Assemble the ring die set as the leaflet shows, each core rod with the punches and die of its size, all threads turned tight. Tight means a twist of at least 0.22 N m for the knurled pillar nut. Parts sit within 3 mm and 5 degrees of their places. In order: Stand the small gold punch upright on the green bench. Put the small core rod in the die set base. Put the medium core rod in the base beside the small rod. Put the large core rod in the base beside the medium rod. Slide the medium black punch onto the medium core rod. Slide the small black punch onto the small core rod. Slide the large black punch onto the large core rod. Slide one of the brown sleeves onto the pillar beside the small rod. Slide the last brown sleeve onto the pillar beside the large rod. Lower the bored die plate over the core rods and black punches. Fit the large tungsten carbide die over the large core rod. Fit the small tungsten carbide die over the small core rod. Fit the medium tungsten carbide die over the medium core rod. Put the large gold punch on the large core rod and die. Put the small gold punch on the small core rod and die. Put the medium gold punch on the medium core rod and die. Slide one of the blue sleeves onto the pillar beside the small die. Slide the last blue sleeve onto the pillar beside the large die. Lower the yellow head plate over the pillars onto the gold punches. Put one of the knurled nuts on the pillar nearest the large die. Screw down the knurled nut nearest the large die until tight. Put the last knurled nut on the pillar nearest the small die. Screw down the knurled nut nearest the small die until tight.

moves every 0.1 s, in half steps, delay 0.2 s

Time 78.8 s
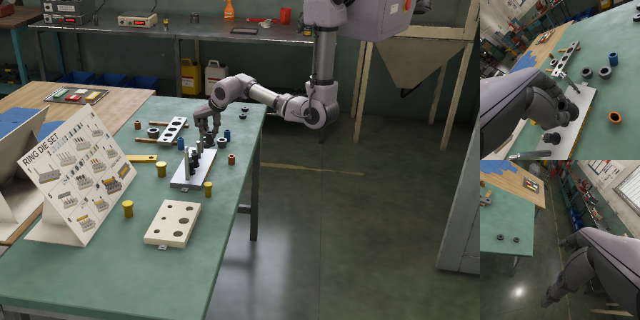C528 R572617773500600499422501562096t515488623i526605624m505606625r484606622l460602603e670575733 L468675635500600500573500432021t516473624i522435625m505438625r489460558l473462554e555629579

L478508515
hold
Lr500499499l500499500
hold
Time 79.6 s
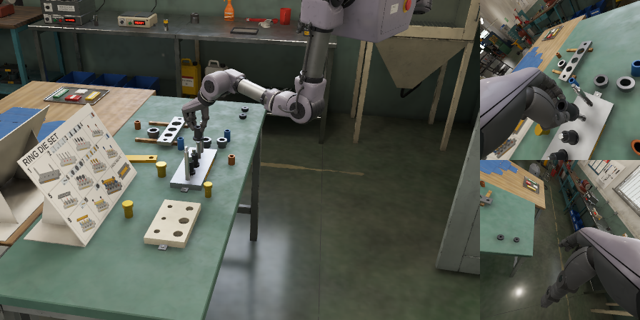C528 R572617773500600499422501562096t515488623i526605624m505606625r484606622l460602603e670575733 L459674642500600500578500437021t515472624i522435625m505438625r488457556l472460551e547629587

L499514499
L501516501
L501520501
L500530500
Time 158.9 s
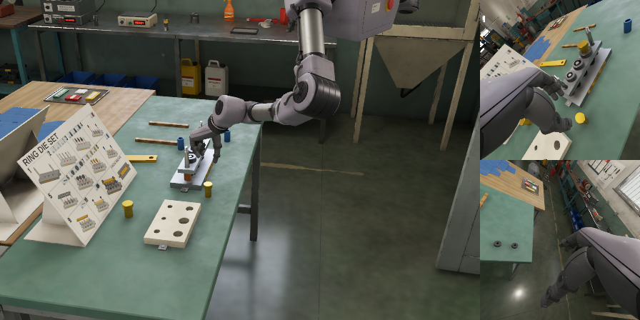C528 R561617775500600499422501563096t515488623i526605624m505606625r484606622l460602603e659575734 L472673585500600500578500437048t515485624i523422625m505422626r489460566l473462559e542594515

hold
L500504500
L500528500
L500554500
L500568500
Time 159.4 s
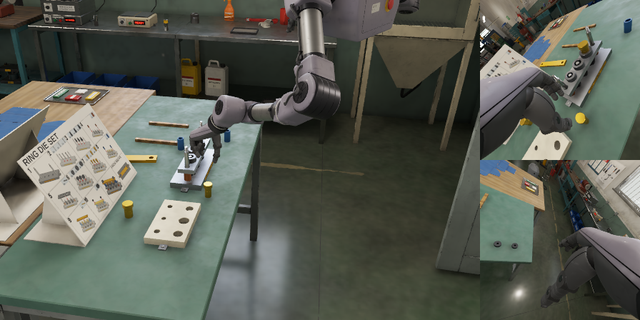C528 R561617775500600499422501563096t515488623i526605624m505606625r484606622l460602603e659575734 L472673585500600500578500437048t515485624i523422625m505422626r489460566l473462559e543594515

L500566500
L500556497
L501542499
L500522500
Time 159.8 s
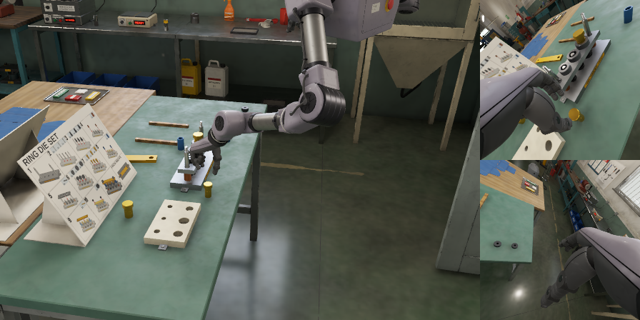C528 R561617775500600499422501563096t515488623i526605624m505606625r484606622l460602603e659575734 L472684585500600500578500437048t515485624i523422625m505422626r489460566l473462559e548604524

hold
hold
hold
hold
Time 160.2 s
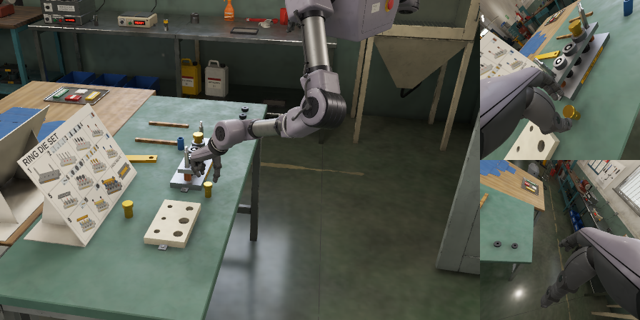C528 R561617775500600499422501563096t515488623i526605624m505606625r484606622l460602603e659575734 L472691585500600500578500437048t515485624i523422625m505422626r489460566l473462559e550607528

hold
hold
L501500499
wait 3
L501520499t500496500i500503500m500504499
L503538497t500495500i500505500m500506499
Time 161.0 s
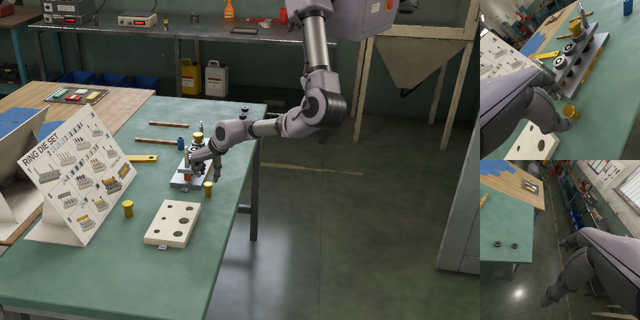C528 R561617775500600499422501563096t515488623i526605624m505606625r484606622l460602603e659575734 L472691585500600500578500437048t515485624i523422625m505422626r489460566l473462559e550607528

L504540499m500505500
L501530499t500496500i500504500m500504500
L500516500t500497500i500504500m500504500
Lt500497500i500504500m500505500
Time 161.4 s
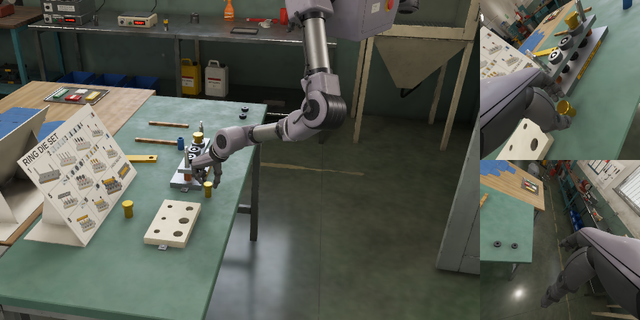C528 R561617775500600499422501563096t515488623i526605624m505606625r484606622l460602603e659575734 L472698585500600500578500437038t515480624i523426625m505427625r489460566l473462559e551610531

Lt500497500i500504500m500505500
Lt500496500i500504500m500504500
Li500504500m500505500
Lt500496500i500504500m500505500
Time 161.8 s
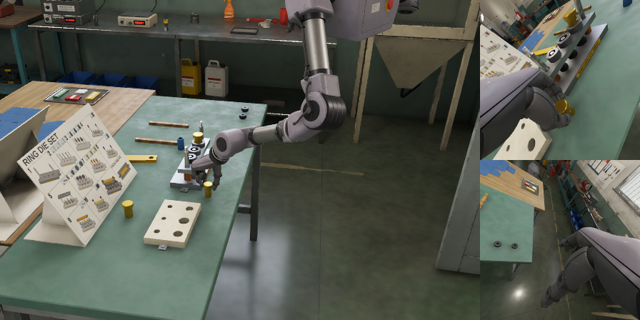C528 R561617775500600499422501563096t515488623i526605624m505606625r484606622l460602603e659575734 L472699585500600500578500437030t515477624i522431625m505432625r489460566l473462559e551611533

Lt500496500i500504500m500499500
Lt500501500i500504500
L500496500t500494499i500502500m500505499
L500486500t501484496i499507498m500510497r500500497l500500498
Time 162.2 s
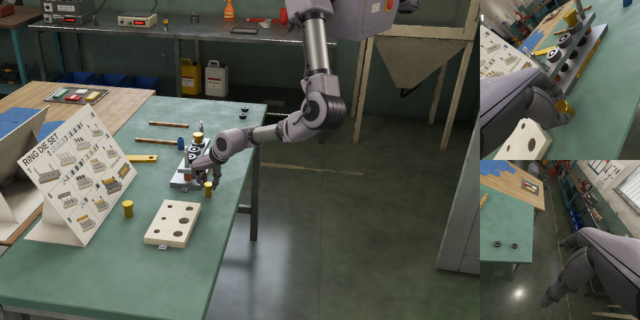C528 R561617775500600499422501563096t515488623i526605624m505606625r484606622l460602603e659575734 L472699585500600500578500437025t515475625i522435625m505434626r489460566l473462559e551611533

L499468501t502482495m500510497
L496448504t502480494i499508497m500510496r500500497l500500497
L488426514t502480494i499509497m500511496r500500497
L484414524t502478493i499511497m500512495r500500497l500500498
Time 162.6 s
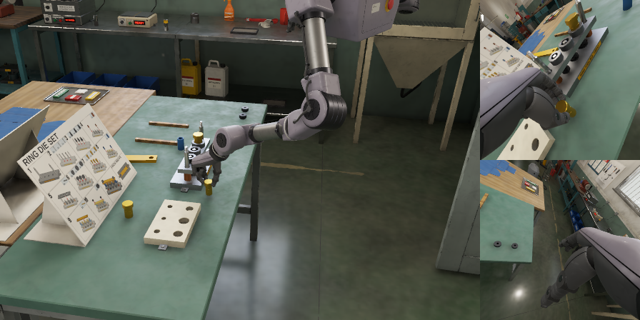C528 R561617775500600499422501563096t515488623i526605624m505606625r484606622l460602603e659575734 L472695585500600500578500438022t515473624i522436625m505435626r489460564l473462558e551609531

L475406538t502475491i499512496m500514494r500500497l500500498
L471406548t503472490i499513495m500515493r500500497l500500498
L465410559l500499498
L461418566r500499497l500499498
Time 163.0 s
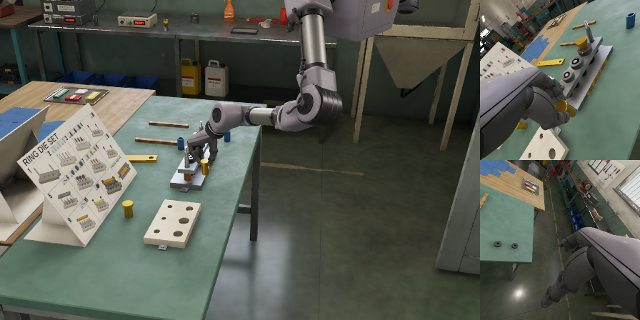C528 R561617775500600499422501563096t515488623i526605624m505606625r484606622l460602603e659575734 L468677590500600500578500438021t515472624i522436625m505436626r489460560l473462555e546604524

L455440571l500499498
L450462578
L461508566i499513496r500499499l500499499
L474546548
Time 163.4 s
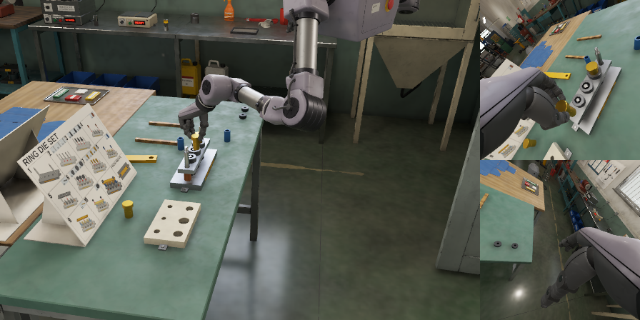C528 R561617775500600499422501563096t515488623i526605624m505606625r484606622l460602603e659575734 L460662604500600500578500438021t515473624i522436625m505436625r488459557l473461552e538610530

L487562527
L494552511
L499532501
hold
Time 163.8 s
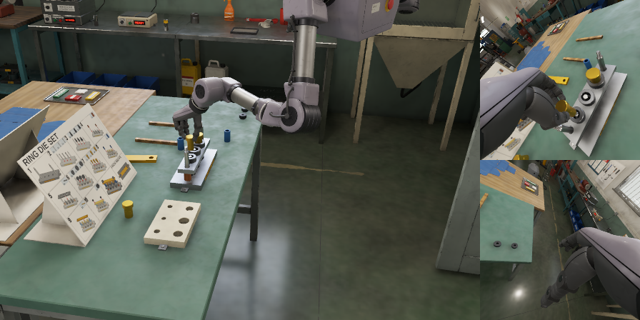C528 R561617775500600499422501563096t515488623i526605624m505606625r484606622l460602603e659575734 L455670613500600500578500437021t515472624i522436625m505436625r488458556l472460552e538621549

hold
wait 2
L499506501499500504500
L497512503496500507500
L499514504
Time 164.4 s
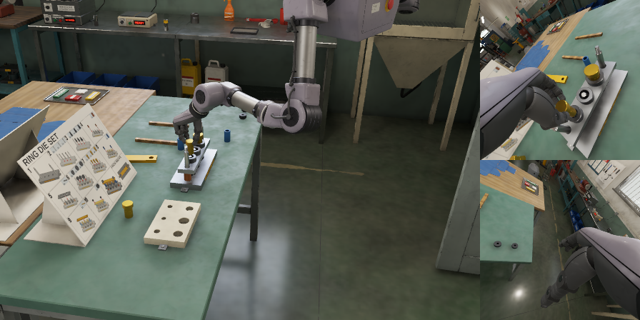C528 R561617775500600499422501563096t515488623i526605624m505606625r484606622l460602603e659575734 L455673613500600500578500437021t515472624i522436625m505436625r488458556l472460552e539622551

L499514501
L499514499499500501500
L500516500
L501522501
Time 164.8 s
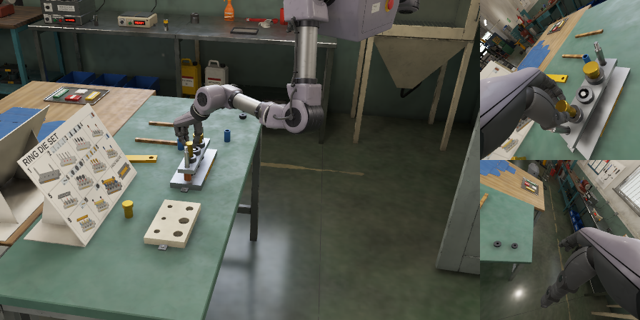C528 R561617775500600499422501563096t515488623i526605624m505606625r484606622l460602603e659575734 L454676614497600498578501437021t515472624i522436625m505436625r488458556l472460552e541623554

L500524500
L500516500
hold
hold
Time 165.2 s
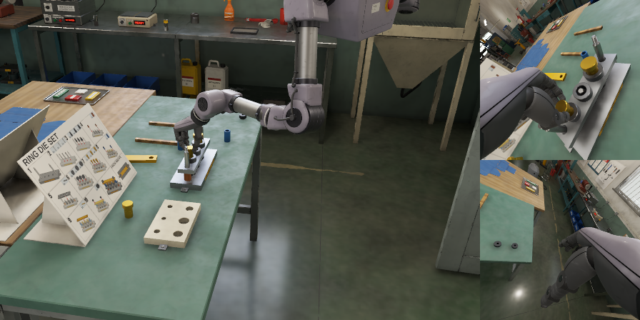C528 R561617775500600499422501563096t515488623i526605624m505606625r484606622l460602603e659575734 L454680614497600497578501437021t515472624i522436625m505436625r488458556l472460552e542624555

Lt501486496i500507498m500508497
L500498500t500501500i500501500m500501500
L500496500i500499500m500499500
L499488499
L500470497t500499500i500499500m500499500
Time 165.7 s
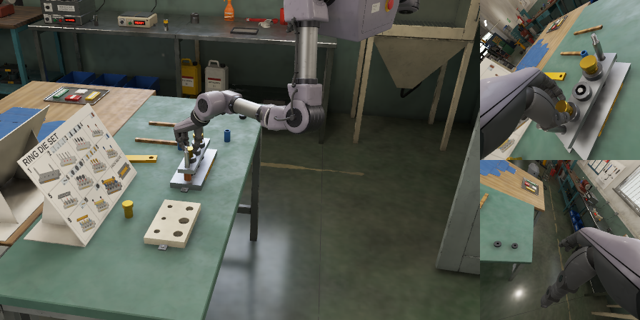C528 R561617775500600499422501563096t515488623i526605624m505606625r484606622l460602603e659575734 L454681614497600497578501437023t515474624i522436625m505436625r488458556l472460552e542624556

L497452494500498500500t500500499i500499500m500499500
L482444476501492499500t500504500i500495500m500495500r500501502l500501502
L464444451501488499500t500507500i501491500m500491500r500501505l500501504
L448462428500484500500t500509500i501488500m500489499r500501506l500502505
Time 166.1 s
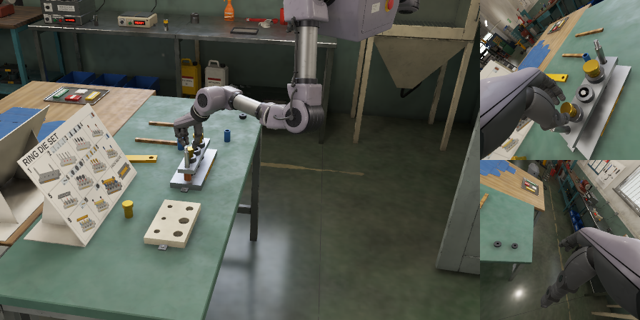C528 R561617775500600499422501563096t515488623i526605624m505606625r484606622l460602603e659575734 L454677613496600497578501437025t515475624i522435625m505434625r488458556l472460552e541623553

L442488417501480499500t500509500i501490500m500490500r500501506l500501505
L437506411501478499500r500501505
L435518410501478499500l500500502
L438526413501478499500r500500502
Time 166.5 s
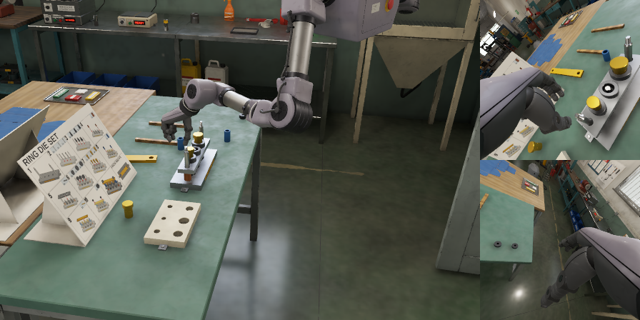C528 R561617775500600499422501563096t515488623i526605624m505606625r484606622l460602603e659575734 L445667600498600498585501447046t515484624i523422625m505423625r489460562l473462557e529613536

L439530414500478500500l500500501
L438536413500478500500
L439538417500478500500
L442544417500478500500
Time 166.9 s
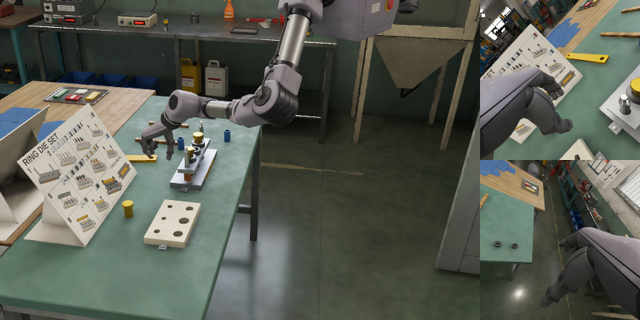C528 R561617775500600499422501563096t515488623i526605624m505606625r484606622l460602603e659575734 L432672582499600499592500461052t515487624i523420625m505420625r489460566l473462559e519603526

L445546420500478500500
L449550427500480500500
L456550440501482501500
L470546457500488500500
